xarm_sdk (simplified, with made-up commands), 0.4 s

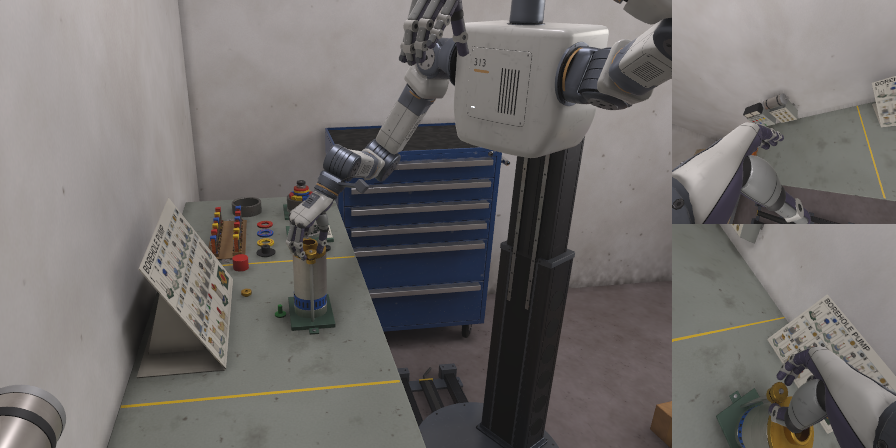R 487 -217 1006, 0 -1 -100, 100 -4 0, 34, tips 15 22 124, 24 72 125, 6 71 125, -10 40 66, -21 39 60. L 530 190 1496, 0 0 -100, -100 0 0, 96, tips 15 12 123, 21 -106 124, 4 -106 125, -13 -107 122, -28 -104 102. Base. Camera 1175 795 1589, -56 -74 -39, -80 61 -1
right.set_servo_cartesian([487.4, -217.4, 1006.3, -179.8, 0.3, 87.5])
right.set_gripper_position(302)
right.move_thumb(15.4, 22.3, 124.3)
right.move_index(24.0, 71.5, 125.1)
right.move_middle(6.5, 71.3, 125.0)
right.move_ring(-9.9, 40.0, 66.0)
right.move_little(-21.4, 38.6, 59.6)
left.set_servo_cartesian([530.1, 190.4, 1496.4, -180.0, -0.1, -89.9])
left.set_gripper_position(850)
left.move_thumb(15.1, 12.0, 123.1)
left.move_index(21.1, -105.6, 124.2)
left.move_middle(4.0, -106.2, 125.3)
left.move_ring(-12.5, -106.9, 121.5)
left.move_little(-28.1, -104.4, 102.2)
base.move(0.0, 0.0, 0.0)

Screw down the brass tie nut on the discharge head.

right.set_servo_cartesian([487.4, -217.6, 1007.0, -180.0, 0.0, 138.9])
right.move_thumb(15.3, 22.6, 124.3)
right.move_index(24.0, 71.6, 125.1)
right.move_middle(6.4, 70.8, 125.0)
right.move_ring(-9.9, 40.2, 65.5)
right.move_little(-21.1, 38.7, 59.7)
left.set_servo_cartesian([530.5, 190.9, 1496.2, -180.0, -0.1, -89.9])
base.move(0.0, 0.1, 0.0)
